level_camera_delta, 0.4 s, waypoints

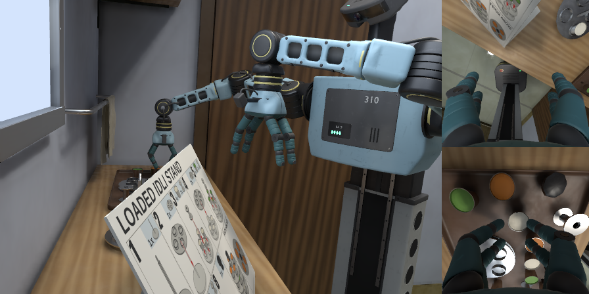R -205 321 1391, 0 100 0, 97 0 23, 34, tips 19 -25 131, 19 25 131, -19 25 130, -19 -25 131. L 98 140 779, 0 100 0, -67 0 74, 112, tips 19 66 131, 19 -66 131, -19 -66 131, -19 66 131. Base. Camera 386, 1 17 99, 100 -7 0

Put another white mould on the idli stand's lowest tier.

R503503512500498500500t500500500i500500500m500500500r500499500 L500500500 B500500500
